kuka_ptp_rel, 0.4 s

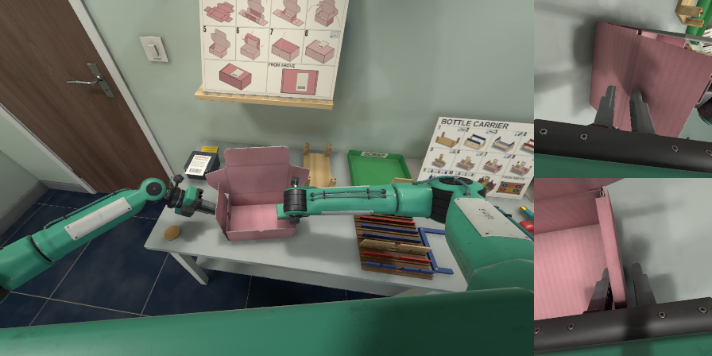R joints 60 34 -97 108 38 -77 83, 516 -124 741, 33 -7 -94, 1 -100 7, 24. L joints 38 52 -62 102 105 -51 24, 513 148 818, 0 -79 -61, 0 -61 79, 19. Torso joints 651. Base. Head -4 50. Camera 129 -4 1438, 64 -4 -77, -7 -100 0

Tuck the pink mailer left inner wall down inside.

R: PTP_REL {A1 -0.09, A2 -0.02, A3 -0.05, A4 -0.11, A5 -0.10, A6 0.11, A7 0.02}
L: PTP_REL {A1 4.89, A2 -3.40, A3 -4.86, A4 2.51, A5 -9.51, A6 0.61, A7 11.77}
L: GRIP(65.4)
SET_torso({t1 1.2})
